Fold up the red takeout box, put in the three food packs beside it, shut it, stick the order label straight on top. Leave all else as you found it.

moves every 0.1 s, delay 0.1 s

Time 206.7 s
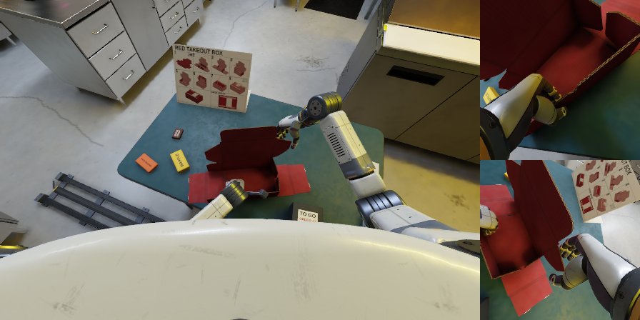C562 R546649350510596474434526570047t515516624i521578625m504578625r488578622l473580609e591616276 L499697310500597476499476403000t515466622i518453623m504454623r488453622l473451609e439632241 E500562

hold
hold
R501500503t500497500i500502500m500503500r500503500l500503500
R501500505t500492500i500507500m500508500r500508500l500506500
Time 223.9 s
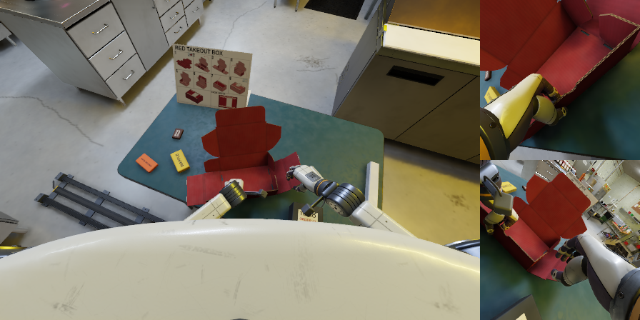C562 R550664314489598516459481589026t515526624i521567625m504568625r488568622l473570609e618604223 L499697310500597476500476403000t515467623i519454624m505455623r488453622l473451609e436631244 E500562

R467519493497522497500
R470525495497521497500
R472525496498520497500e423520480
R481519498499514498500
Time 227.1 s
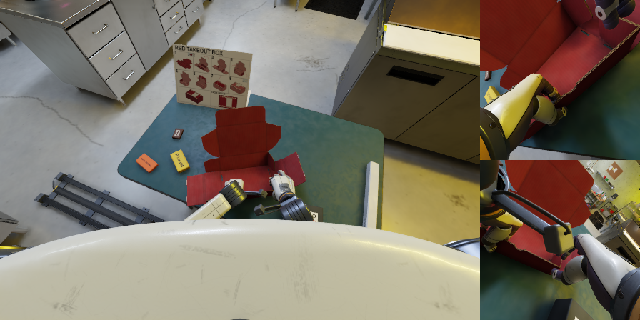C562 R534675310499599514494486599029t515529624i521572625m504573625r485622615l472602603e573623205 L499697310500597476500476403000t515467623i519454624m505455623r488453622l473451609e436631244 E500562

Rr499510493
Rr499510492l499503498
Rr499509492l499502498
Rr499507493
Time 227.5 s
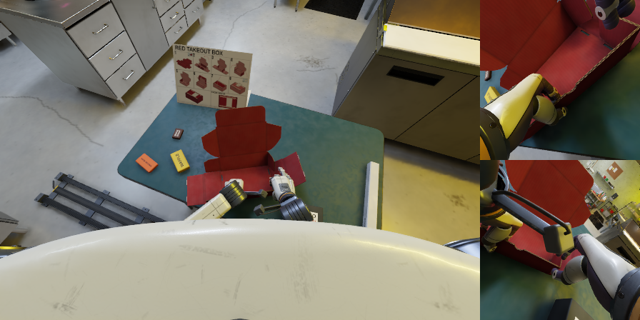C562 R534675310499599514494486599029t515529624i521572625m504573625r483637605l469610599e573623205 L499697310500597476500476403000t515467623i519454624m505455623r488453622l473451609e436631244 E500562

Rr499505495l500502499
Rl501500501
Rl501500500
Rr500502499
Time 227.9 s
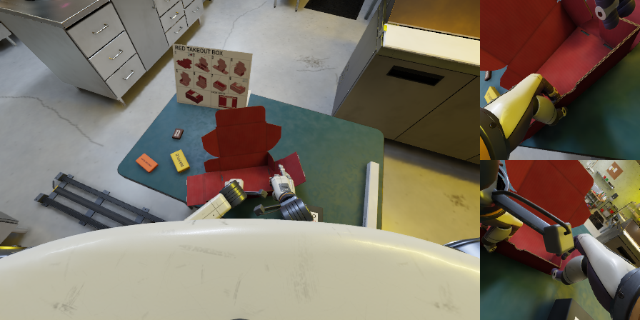C562 R534675310499599514494486599029t515529624i521572625m504573625r482644598l469611598e573623205 L499697310500597476500476403000t515467623i519454624m505455623r488453622l473451609e436631244 E500562

hold
R500502502499500500500l499501500
R500509505497497500500r500501499
R499518508494495500500r500502497
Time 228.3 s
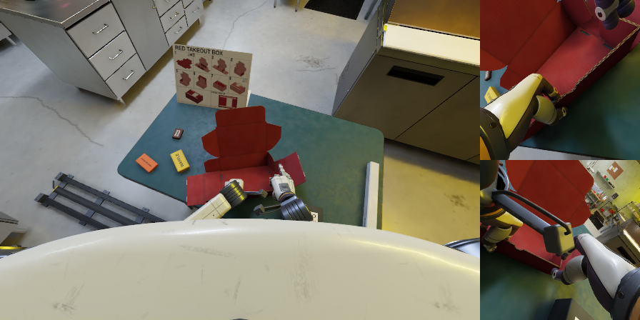C562 R534675310499599513493487599029t515529624i521572625m504573625r482645597l469612597e573623206 L499697310500597476500476403000t515467623i519454624m505455623r488453622l473451609e436631244 E500562

R500528508494495499500
R499531506495498500500r500502497
R500523503r500503496l500501499
R500511502
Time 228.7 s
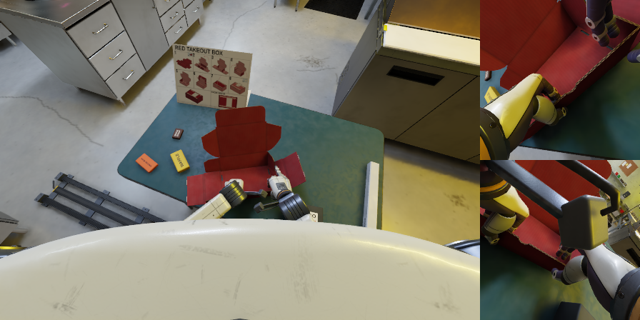C562 R534685312499600506489494599029t515529624i521572625m504573625r482646597l469610598e575625213 L499697310500597476500476403000t515467623i519454624m505455623r488453622l473451609e436631243 E500562

R501503501500500500500
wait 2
Rt500498500i501495501m500494501
Rt502516498i501488497m500489496
Rt503520496m500489496
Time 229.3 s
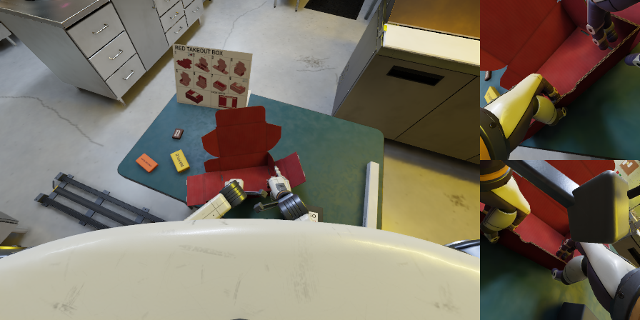C562 R534686312499600507489493599027t515528624i522570626m504570626r482647595l469609599e575625213 L499697310500597476500476403000t515467623i519454624m505455623r488453622l473451609e436631244 E500562

Rt503520496i499489497m500489496
Rt502515495i499489496m501490495
Rt503520492i499489495m501490494
R500500502t504521491i499489495m501490494
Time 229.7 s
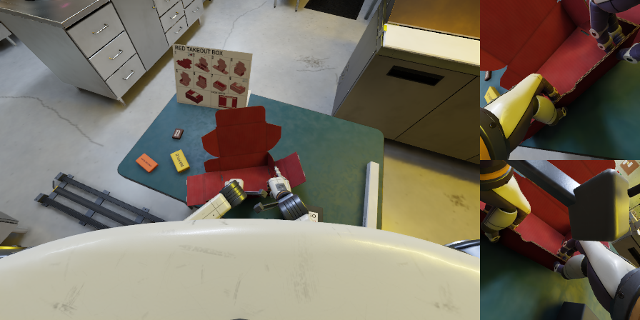C562 R534686312499600506489494599000t517544622i522557622m504558621r482647595l469609599e575625213 L499697310500597476500476403000t515467623i519454624m505455623r488453622l473451609e436631244 E500562

Rm500490494
Rt503521491i499490495
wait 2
Rt503521491
hold
R500502502 L502507497t502486496i501506497m500502499
R500505502 L502504498t500501500i500501500m500501500
R500507502 L501501498t500502500i500498500m500498500r500498500l500498500
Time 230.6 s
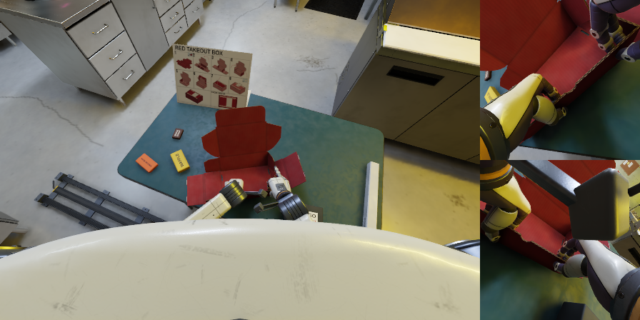C562 R534686312499600506488493599000t517545623i521557621m504558620r482647595l469610599e575625213 L499697310500597476500476403000t515468623i519453624m505455623r488453622l473451609e436631244 E500562

L500499498t500504500i499496500m500496500r500495500l500495500
L494494497500497500500t500510500i499483501m501482501r500484500l500489500
L483487496501491500500t500521500i500466498m500469501r500474501l500472500
L475473496502490501500t500515501i501467497m500477502r500479500
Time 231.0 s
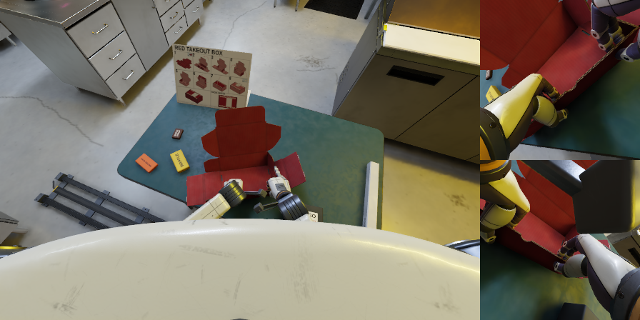C562 R533686312499600507488493599000t517545623i521557621m504558620r482647595l469610598e574625212 L497695309500597476502476403015t515474623i518444626m506444624r487443622l473444609e435631243 E500562

L476458497502493500500t500506501i501483499m499489501r500489499e481497488
L476450501502498500500i501497501m499495501r500492499l500493499e477496495
L473452507502501499500i501503501l500497500e473494500
L464464517503503497500i502502501e466492503
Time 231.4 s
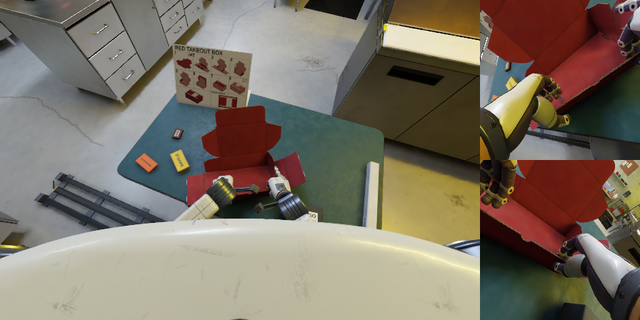C562 R533686312499600507488493599000t517545623i521557621m504558620r482647595l469610598e574625213 L488679308502598479510479403047t515485624i519421625m505425625r487424622l472421609e428630238 E500562

L457482526504504495500e459488506
L450496534505505494500
L449504537505506494500
L452512538506506493500
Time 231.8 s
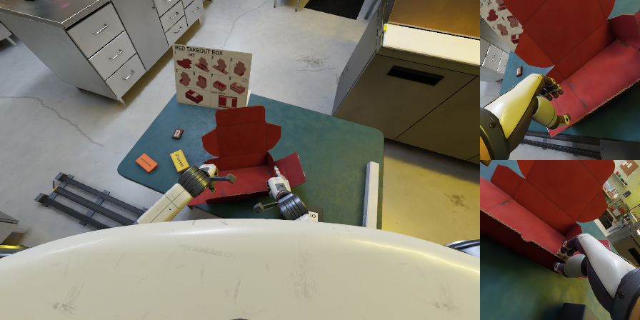C562 R533686312499600507488493599000t517545623i521557621m504558620r482647595l469610598e575625213 L472673318507598484503484401047t515484624i521422626m504422626r487422622l472420609e414626240 E500562

L457522537506506492500
L461532535506506492500
L465538534506506492500
L473538535506505494500
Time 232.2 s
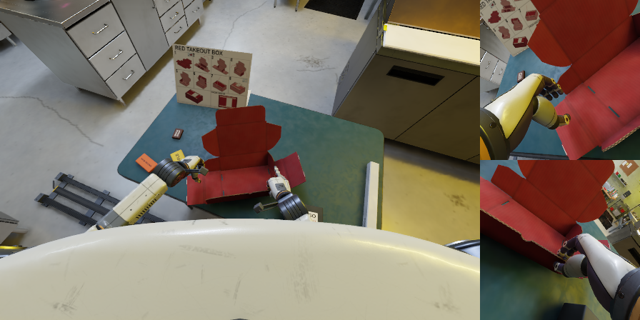C562 R533686312499600507488493599000t517545623i521557621m504558620r482647595l469610598e575625213 L454683333517598491492493401047t515484624i521422626m504422626r487421622l472420609e399619244 E500562

L484534537
L504523531502500498500
L523512520500500497500
L529504505501499495500
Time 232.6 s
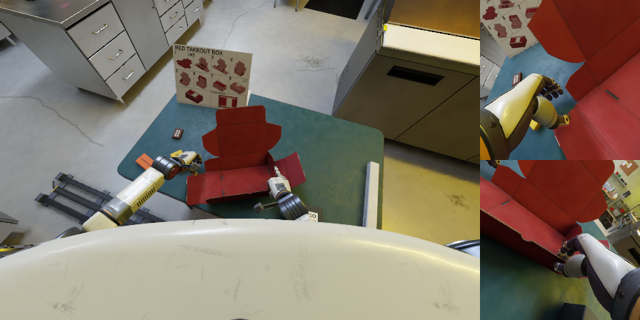C562 R534686312499600507488493599000t517545623i521557621m504558620r482647595l469610598e575625212 L452692343521598494490496401047t515484624i521422626m504422626r487421622l472420609e401619251 E500562

L521499494504498494500
L510498487507496493500
L504497486508496493500
L505498484510495492500
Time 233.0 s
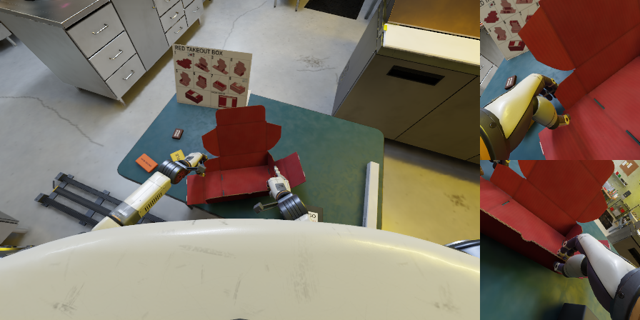C562 R533686312499600507488493599000t517545623i521557621m504558620r482647595l469610598e574625213 L459691342529596501493503400047t515484624i521422626m504422626r487421622l472420609e406622249 E500562

L507500480513493491500
L506501481512493492500
L503501488507496496500i500502500
hold
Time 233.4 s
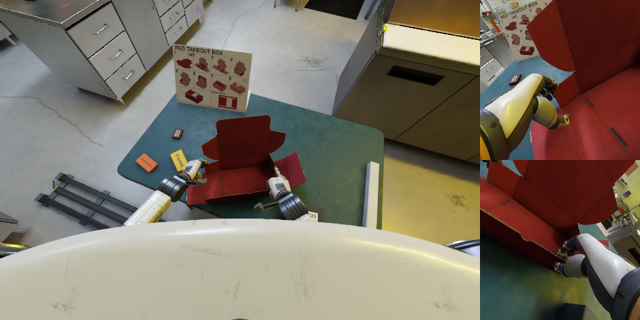C562 R533686312499600507488493599000t517545623i521557621m504558620r482647595l469610598e574625213 L461691335538591518502518402047t515484624i521421626m504422626r487421622l472420609e411625233 E500562

hold
hold
hold
Li499502499
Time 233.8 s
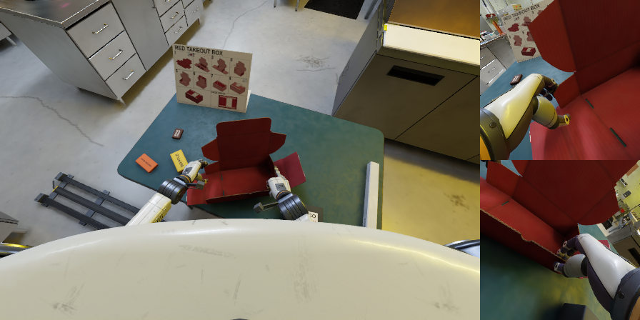C562 R533686312499600507488493599000t517545623i521557621m504558620r482647595l469610598e575625212 L462691335538591518502519402047t515484624i521422626m504422626r487421622l472420609e411625232 E500562

L501501500
L501501500
L501501500
Li501501500
hold
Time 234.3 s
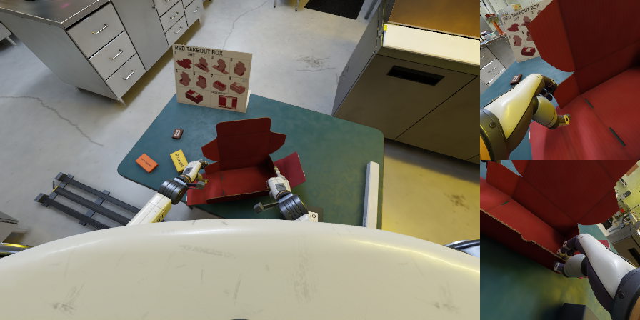C562 R533686312499600507488493599000t517545623i521557621m504558620r482647595l469610598e575625212 L462691335537591518502519402047t515484624i521422625m504422626r487421622l472420609e411625232 E500562

hold
R501506501497500499500 L502500495
R501506501494500499500 L503500491
R501505501490500498500 L503500491
R501505501488500498500 Li500503500
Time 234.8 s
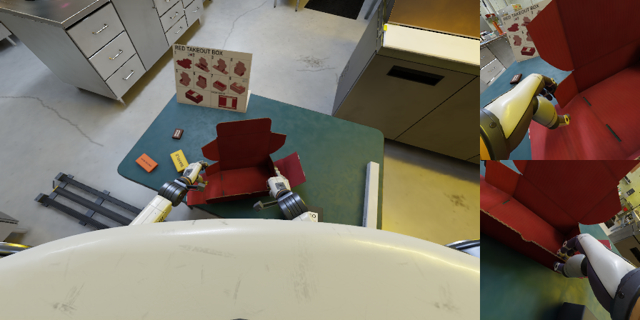C562 R533686312499600503488497599000t517545623i521557621m504558620r482647595l469610598e575626214 L462691333537591518502519402047t515484624i521421625m504422626r487421622l472420609e412625230 E500562

R501505502489501498500
R501506502491501498500
hold
R501506500497500499500
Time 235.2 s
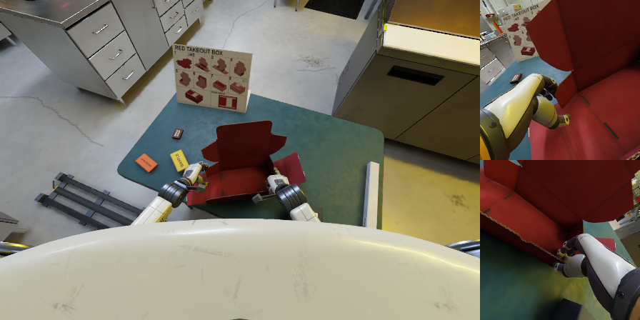C562 R533686312502600490489510599000t517545623i521557621m504557620r482648594l469610598e574628220 L463691332537591518502519402047t515484624i521422625m504422626r487421622l472420609e412625229 E500562

Rt500506497r499503496
Rt500505498
Rt499505498r499503495 Li500502501
Rt500511496r500501499
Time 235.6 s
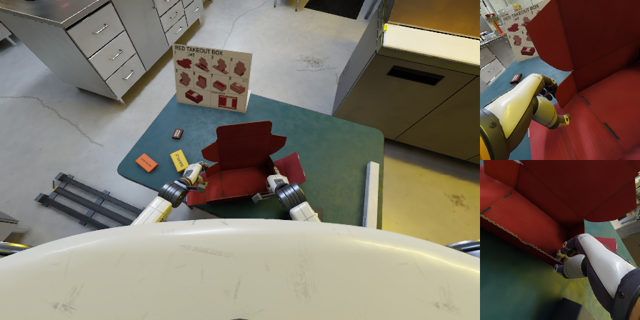C562 R533687312502599490488511599000t517540624i521553619m504554618r482650591l469610598e574628220 L463691332537591518502519402047t515484624i521423625m504422626r487421622l472420609e412625229 E500562

Rt500516495i500494497m500495498
Rt501518494m500496498
R501502501502500500500 L502500497
R501502501506500501500 L504500493i501502499
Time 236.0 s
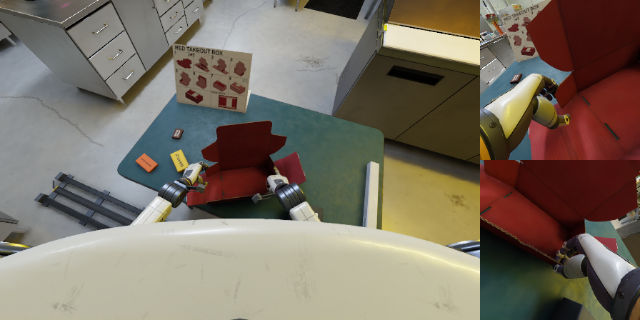C562 R533687312502599489488511599000t516540625i522552619m504553618r482650591l469610598e574628220 L463691332537591518502519402047t515484624i521423626m504422626r487421622l472420609e412625229 E500562

R500502502509500502500 L506500489
R500502503510501502500i499493497r501496505 L507500487
R499502504508501501500i499493496 L506500489i500501499
Ri499492495r501496505
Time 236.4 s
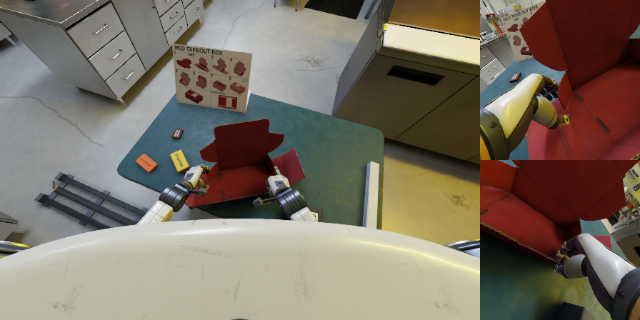C562 R533687313500600500488500599000t516540625i522551619m504554618r482648593l469610598e575627217 L464690328537591518502519402046t515484624i522423625m504422626r487421622l472420609e413625225 E500562

Rr500498503
Li500501500
Ri499492496 L500500500
R500501500 Li500500501
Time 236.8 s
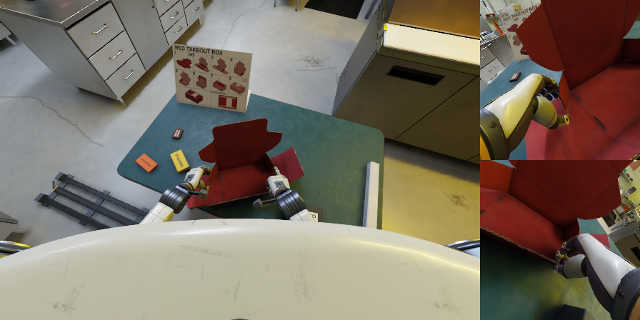C562 R533687313500600503489497599000t515539625i522550618m504554618r482645597l469610598e574626215 L465690327537591518502519402046t515484624i521423625m504422626r487421622l472420609e414625224 E500562

R500503501
R500504502 L503500500500499500500
L515496497500493497500
L528492497499489495500
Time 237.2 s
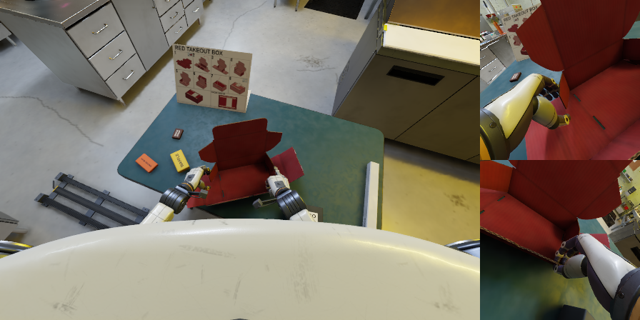C562 R534687314500600503489497599000t515539625i523550618m504554618r482645598l469610598e574627216 L467690327538591519505519402047t515484624i521422626m504422626r487421622l472420609e418626222 E500562

L536491503495490495500e546511492
L535492512492495497500e527510515
Rr500501499 L531497520492499498500e508508531
R499503501 L525502523494500499500e501506536
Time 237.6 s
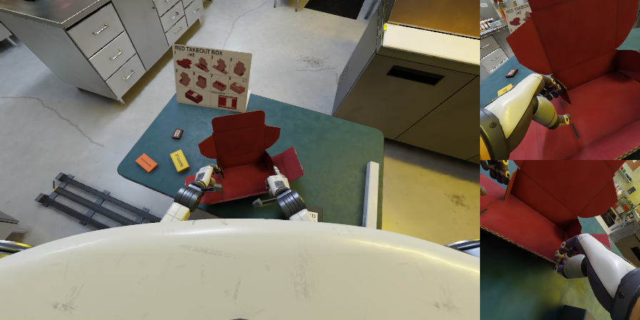C562 R533687314500600503489497599000t516539625i523550619m504554618r482645597l469610598e573627216 L479687330541590516515510402046t515484624i521423626m504422626r487421622l472420609e429629224 E500562

L519506524
Rr500501498 L513507522498500500500
L508505514
Rr500502497 Li500499500
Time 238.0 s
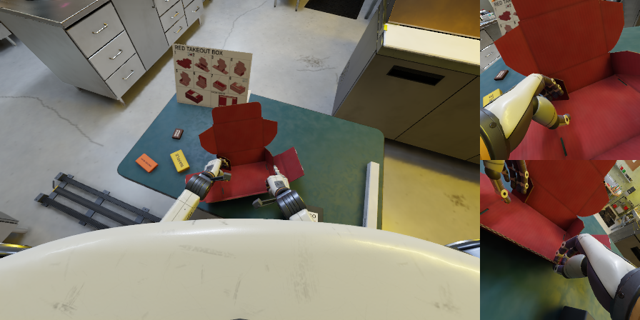C562 R533687314500600503489497599000t516539625i523550619m504554618r482645598l469610598e573627216 L485689337541590513515507401046t515484624i521424626m504422626r487421622l472420609e432631235 E500562

hold
Li500498499
hold
hold
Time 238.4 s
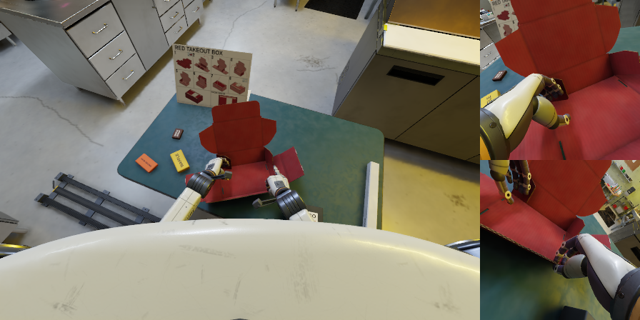C562 R533687314500600503489497599000t516539625i523550619m504554618r482646597l469610598e574627216 L485689337541590513515507401046t515484624i521423625m504422626r487421622l472420609e432631235 E500562

hold
hold
Li500499501
L492503494501501500500
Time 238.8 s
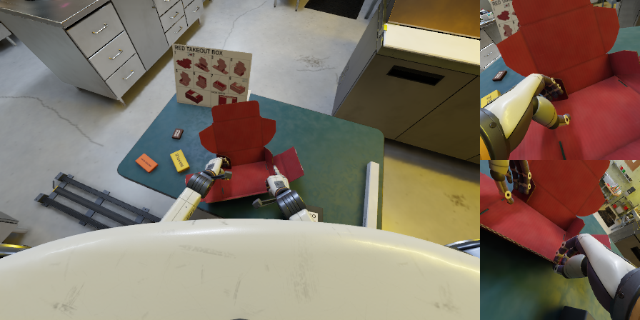C562 R533687314500600503489497599000t516539625i523550619m504554618r482646597l469610598e574627216 L485689337541590513515507401047t515484624i521422625m504422626r487421622l472420609e432631235 E500562

L478506483502502501500
L466509472503503502500i499500500
L461508467504503503500
L461505466505503503500i500501500
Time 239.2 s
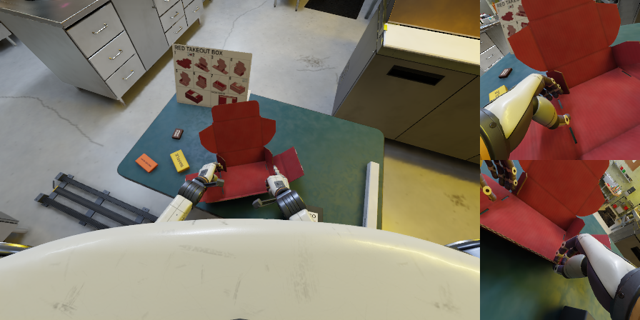C562 R533687314500600503489497599000t516539625i523550619m504554618r482646597l469610598e574627215 L477691331540591514512510401047t515484624i521422625m504422626r487421622l472420609e426629230 E500562

L461501466505503503500
L462498466505503503500
L462495466505503503500
L474499464504503502500
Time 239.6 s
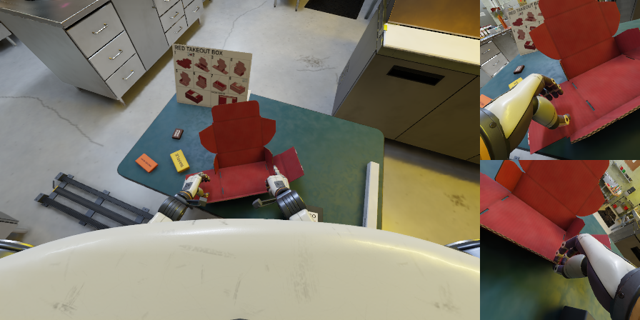C562 R533688314500600503489497599000t516539625i523550619m504554618r482646597l469610598e574627215 L462691318537591519507517402047t515484624i521422625m504422626r487421622l472420609e414623217 E500562

L495507462
L518511470
L535507489
L534497516
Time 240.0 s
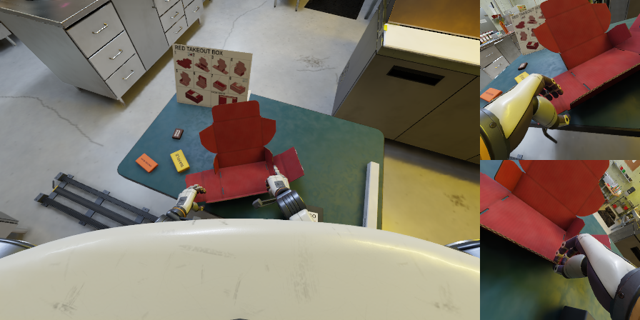C562 R533687314500600503489497599000t516539625i523551619m504554618r482646596l469610598e574627216 L461693305536591521505520402047t515484624i521422625m504422626r487421622l472420609e413618205 E500562

L521487540
L512483550e497514541
L517483547t501500500e503514540
Ri498494497 L530488535t502499500e519515530
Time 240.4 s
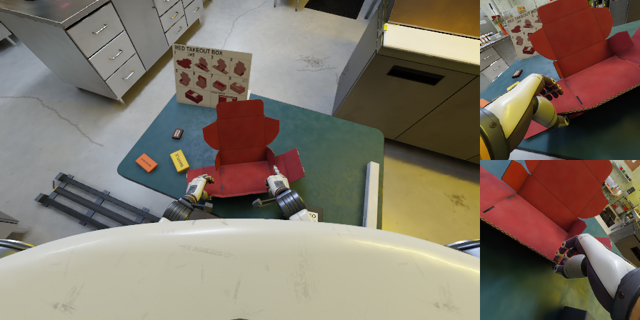C562 R533688314500600503489497599000t517539625i524552619m504552618r482646596l469610598e574627215 L471688321536591520505520402048t513485624i521422625m504422626r487421622l472420609e419625216 E500562

Ri498493497m501495497 L542494521t503498500e534514518
L548500506t504498500
L548506492t504499500
L537508486t505499500
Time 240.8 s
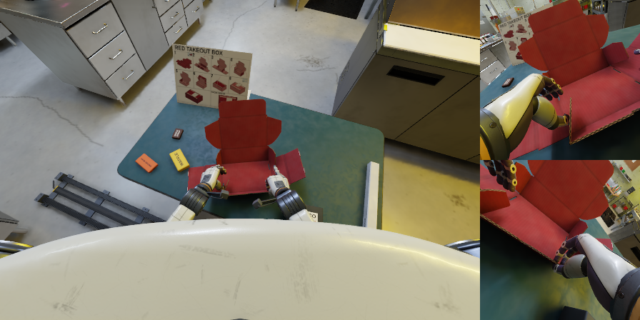C562 R533688314500600503489497599000t517539625i523552619m505552617r482646596l469610598e573627215 L484687326536591520505520402047t513484624i521422625m504422626r487421622l472420609e428628221 E500562

Rm500495497 L520506489
hold
hold
Lt500501500
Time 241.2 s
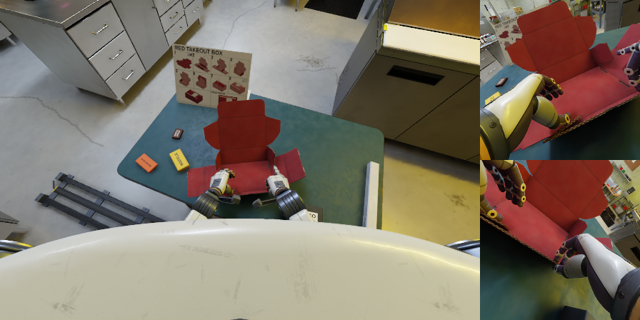C562 R533688314500600503489497599000t516539625i523552619m504553617r482646596l469610598e573627215 L491689323536591520505520402045t517483624i521422625m504422626r487421622l472420609e438629218 E500562

hold
Lt499502501
L501501503500504502500t499511500i500492500m500492500r500492500l501495500
L503501508500511505500t498513500
L505501514499517508500t498513500r500494500
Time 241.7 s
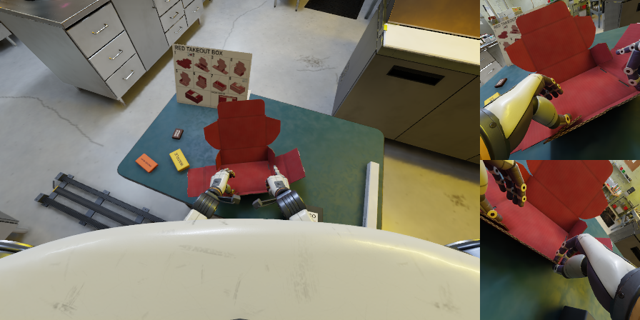C562 R533688314500600504489496599000t516539625i523552619m504553617r482646596l469610598e573627216 L492689324535592518499520402057t517489625i521417626m504417626r487416622l473416610e434629222 E500562

L505501516499520509500t498509500l500497500
L505501517499521509500t499506499l499497500
L505502516499521509500t499502499
L505501515499520508500
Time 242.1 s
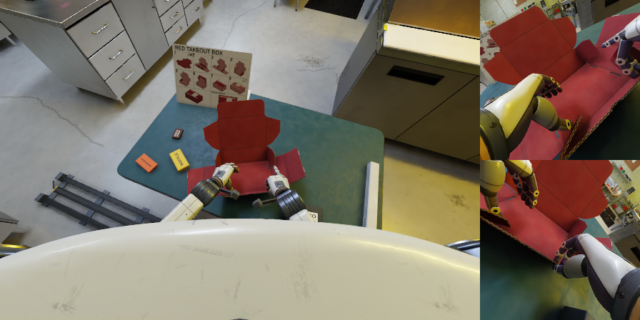C562 R533688314500600503489497599000t516539625i523552619m504553617r482647596l469610598e574627215 L493689329528595510475517405068t515497624i521415625m504415626r487414622l473412609e424629235 E500562

L505502515499520508500t500498500
L506502514499520509500
L506504514499521509500t501496501
L507506511499521509500t501496501
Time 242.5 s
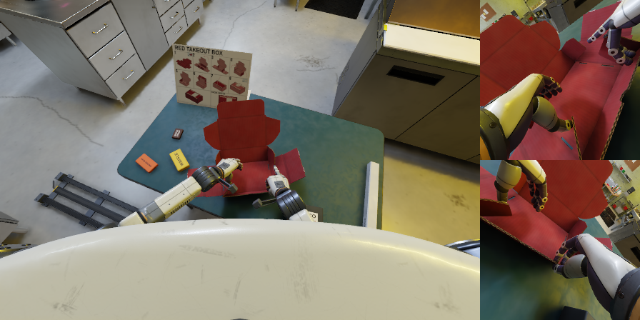C562 R533688314500600503489497599000t516539625i523552619m504553617r482647596l469610598e574627215 L495690334518598503449512415067t514496624i521415625m504415626r487414622l472412609e416625255 E500562

L506509510499520509500
L508510508499520508500t500498500
L508511508499520508500
L506513506500517507500
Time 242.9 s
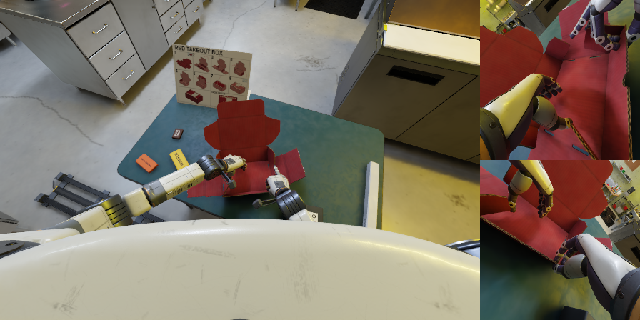C562 R533688314500600503489497599000t516539625i523552619m504553617r482647596l469610598e574627215 L497694337507600498427504431063t515493625i521415625m504415626r487414622l472412609e415619272 E500562

L503517503502512506500
R500501502 L501516500
R499499507 L500510499502503502500
R499497512 L498509498500501501500
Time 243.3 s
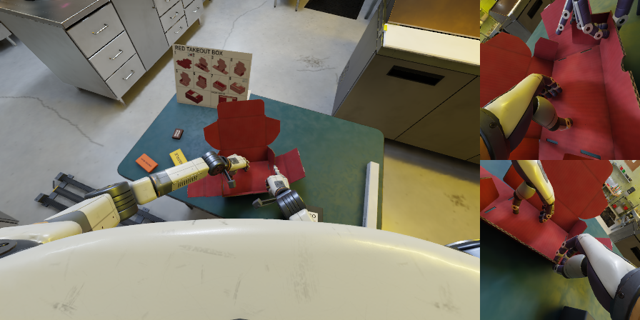C562 R533688315500600503489497599000t516539625i523551619m504553617r482647595l469610598e573627217 L499698339500600500418500443062t515493624i521415625m504417625r487414622l472412609e418616282 E500562

R498496516 Lt500498500m500497501
R499496515 Lt499498500m500496501
Rm500495497
Rm500494496 Li501498500m499495501
